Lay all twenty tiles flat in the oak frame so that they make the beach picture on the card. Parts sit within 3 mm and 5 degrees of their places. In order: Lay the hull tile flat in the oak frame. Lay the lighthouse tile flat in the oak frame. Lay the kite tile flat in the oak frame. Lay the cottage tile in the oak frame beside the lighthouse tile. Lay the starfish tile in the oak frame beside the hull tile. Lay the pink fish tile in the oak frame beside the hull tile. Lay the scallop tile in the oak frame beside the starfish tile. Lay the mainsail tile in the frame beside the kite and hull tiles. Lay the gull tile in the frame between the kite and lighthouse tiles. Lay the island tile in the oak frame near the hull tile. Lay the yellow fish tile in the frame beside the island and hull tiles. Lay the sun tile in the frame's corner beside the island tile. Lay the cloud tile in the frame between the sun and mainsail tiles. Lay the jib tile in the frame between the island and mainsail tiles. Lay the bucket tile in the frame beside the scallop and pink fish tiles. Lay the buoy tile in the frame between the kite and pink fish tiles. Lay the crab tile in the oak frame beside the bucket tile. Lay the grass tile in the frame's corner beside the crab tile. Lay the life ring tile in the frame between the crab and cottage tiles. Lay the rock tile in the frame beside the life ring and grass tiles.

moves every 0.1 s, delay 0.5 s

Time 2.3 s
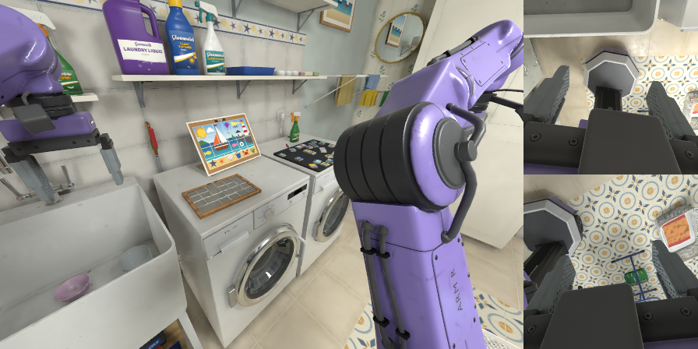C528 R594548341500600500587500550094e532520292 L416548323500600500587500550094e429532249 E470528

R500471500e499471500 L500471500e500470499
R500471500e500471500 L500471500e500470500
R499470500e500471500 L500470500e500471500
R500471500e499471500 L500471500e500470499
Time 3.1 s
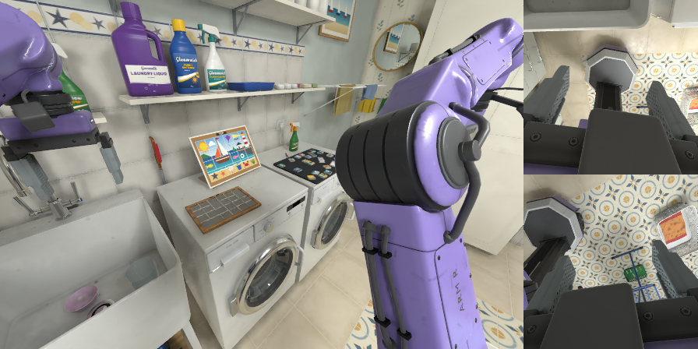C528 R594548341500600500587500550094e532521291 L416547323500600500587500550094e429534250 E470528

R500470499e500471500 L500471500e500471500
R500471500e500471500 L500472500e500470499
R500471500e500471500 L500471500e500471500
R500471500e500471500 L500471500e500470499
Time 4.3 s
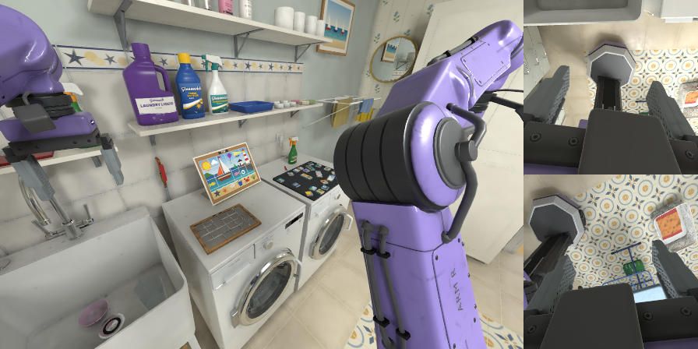C528 R594549342500600500587500550094e532521292 L416548323500600500587500550094e429533249 E470528

hold
hold
B500500495
B500500486
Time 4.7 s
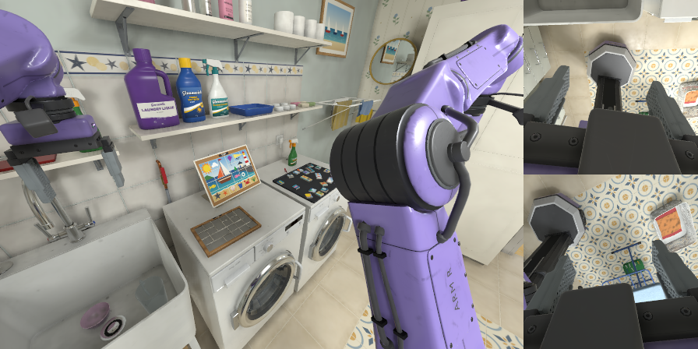C528 R594549341500600500587500550094e531520292 L416549323500600500587500550094e429531248 E470528

B500500474
L502499500 B500500464
L503499500 B500500454
R502500499 B500500445
L502500500 B500500437
R502500498 B500500431
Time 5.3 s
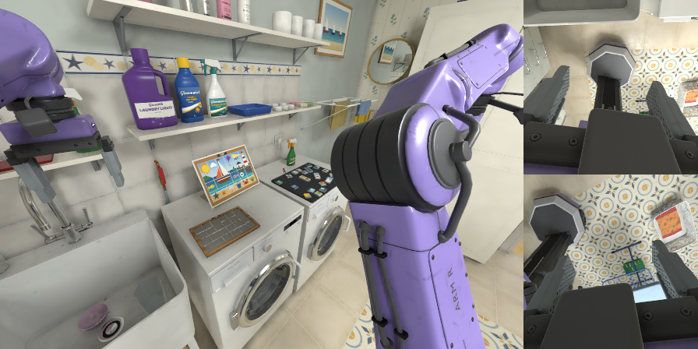C528 R594549341500600500587500550094e532520292 L416549323500600500587500550094e429531248 E470528

B500500426
B500500421
L501499500 B500500417
B500500416
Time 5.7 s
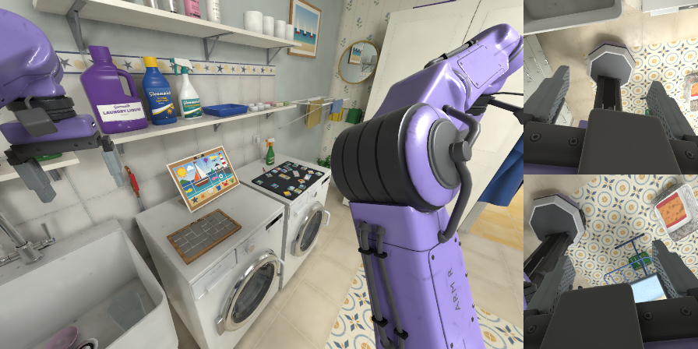C528 R594549341500600500587500550094e532520292 L416549323500600500587500550094e429531248 E470528

B500500416
B500500417
B500500419
B500500423
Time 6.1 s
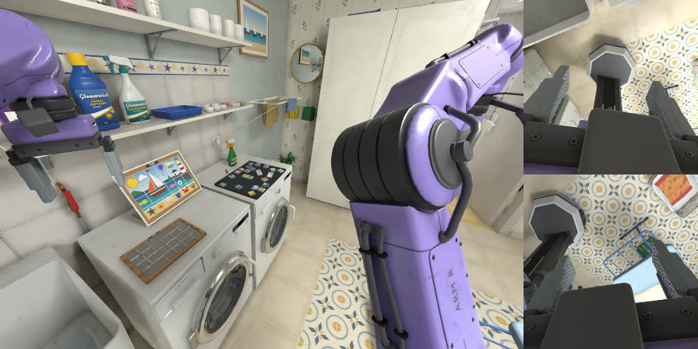C528 R595549341500600500587500550094e534520291 L417549323500600500587500550094e430531251 E470528

B500500428
B500500435
L499500499 B500500443
R499499500 B500500451
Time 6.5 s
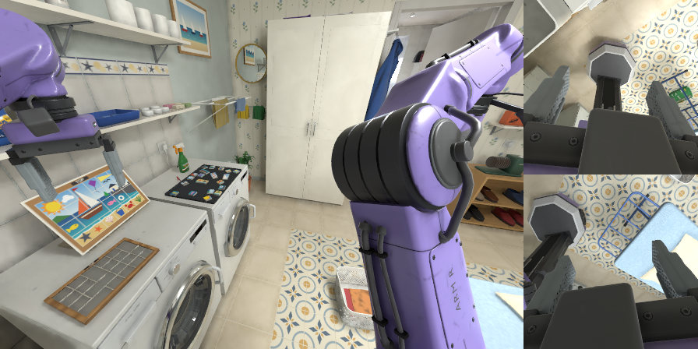C528 R595549341500600500587500550094e532520292 L417549323500600500587500550094e429531249 E470528

R498499500 L498500499 B500500460
B500500470
B500500481
R498500500 L498500499 B500500491
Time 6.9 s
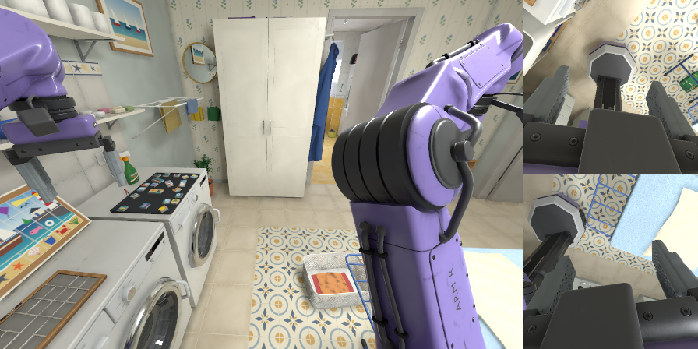C528 R595549341500600500587500550094e531520292 L417549323500600500587500550094e429531249 E470528

R498499501
hold
R499499500 L499500499
hold
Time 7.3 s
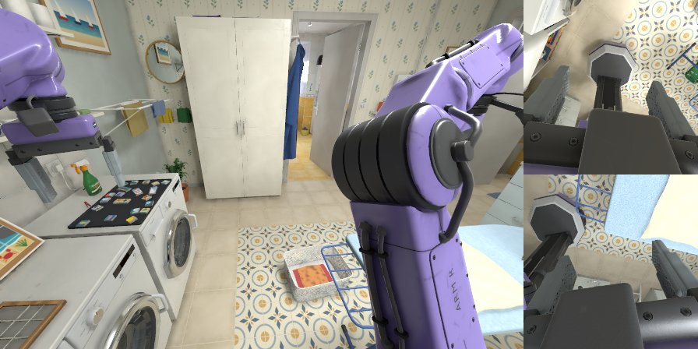C528 R595549341500600500587500550094e531520292 L416549323500600500587500550094e429531248 E470528

hold
hold
hold
hold
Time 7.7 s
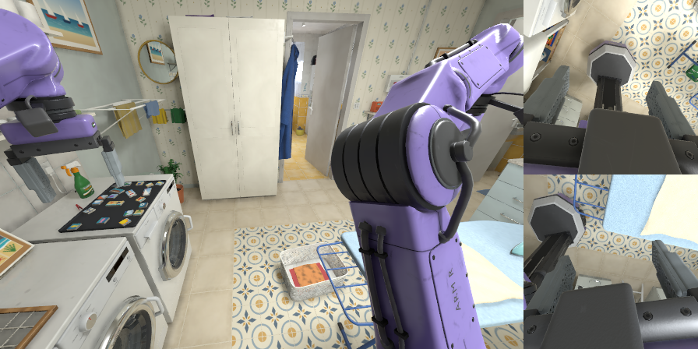C528 R594549341500600500587500550094e532520292 L416549323500600500587500550094e429531248 E470528

B502500499
B506500499
B511500497
B517500496
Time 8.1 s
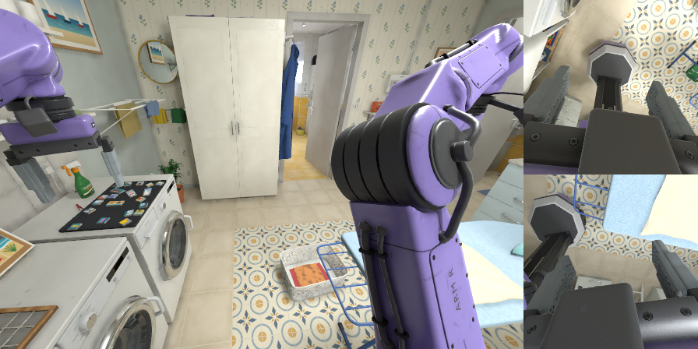C528 R594549341500600500587500550094e531520292 L416549323500600500587500550094e429531248 E470528

B522500495
B526500495
B531500493
B536500492
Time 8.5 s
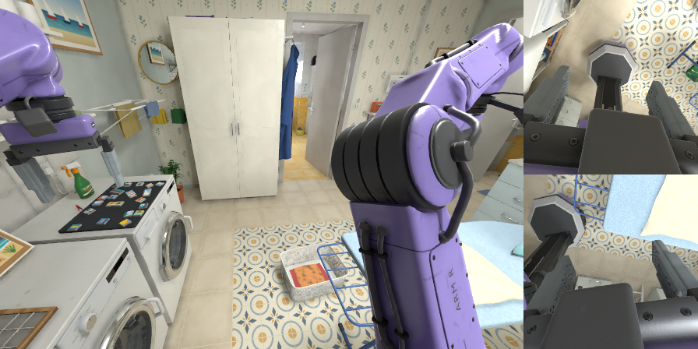C528 R594549341500600500587500550094e531520292 L416549323500600500587500550094e429531248 E470528

B540500491
B544500490
B549499489
B553499488
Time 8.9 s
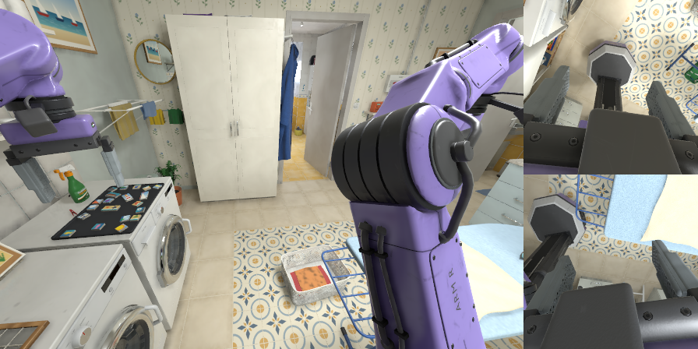C528 R594549341500600500587500550094e532520291 L416549323500600500587500550094e430531247 E470528

B556499488
B560499489
B563499487
B566499487
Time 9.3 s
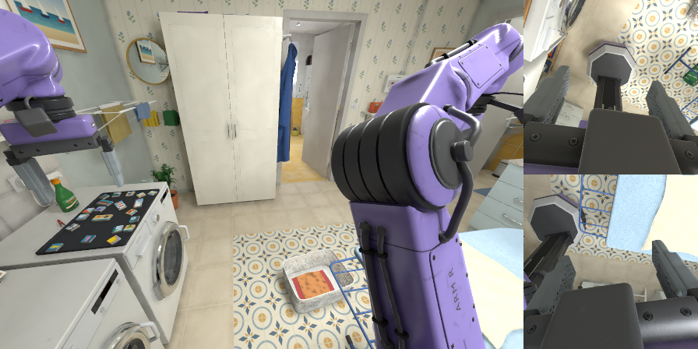C528 R594549341500600500587500550094e532520290 L416549323500600500587500550094e430531246 E470528

B568499486
B571499486
B573499485
B575499484
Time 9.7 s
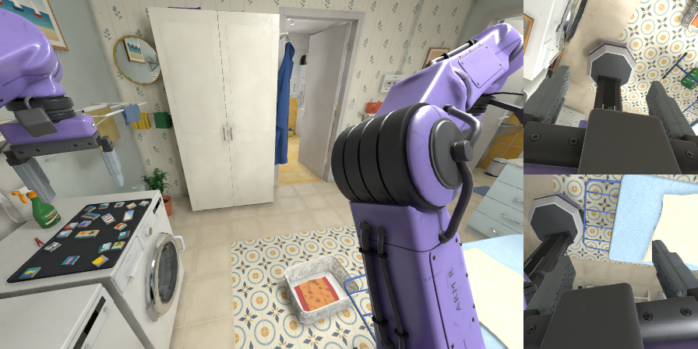C528 R594549341500600500587500550094e531520292 L416549323500600500587500550094e429531248 E470528

B576499484
B577499484
B578499483
B579499483
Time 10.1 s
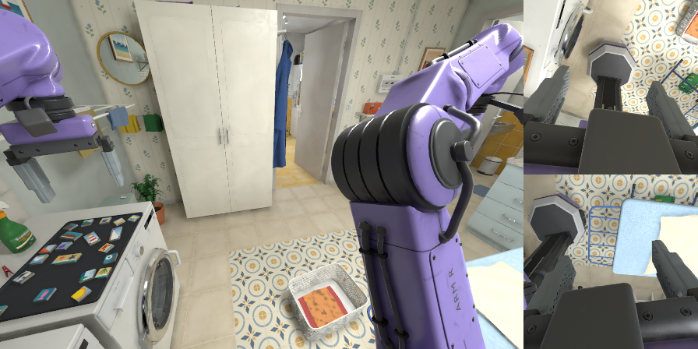C528 R594549341500600500587500550094e533520289 L416549323500600500587500550094e431531245 E470528

B579499483
B579499483
B578498483
B577498483
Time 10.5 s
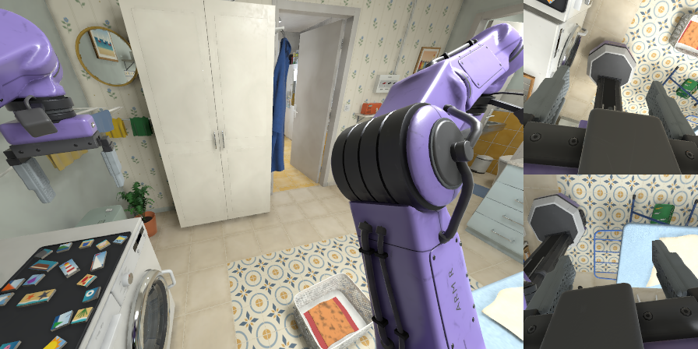C528 R594549341500600500587500550094e532520292 L416549323500600500587500550094e429531248 E470528

B576499485
B575499486
B573499485
B571499485
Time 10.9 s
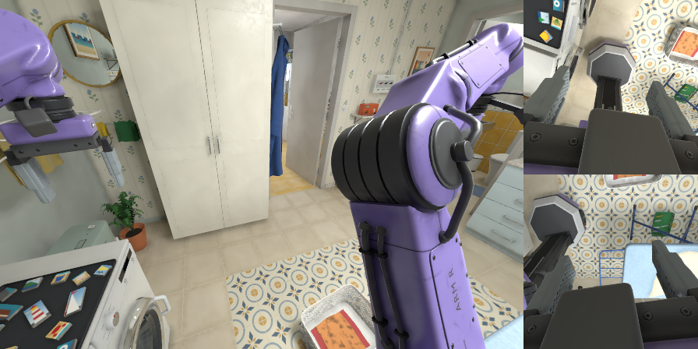C528 R594549341500600500587500550094e532520292 L416549323500600500587500550094e429531248 E470528

B568499486
B565499486
B562499487
B560499488
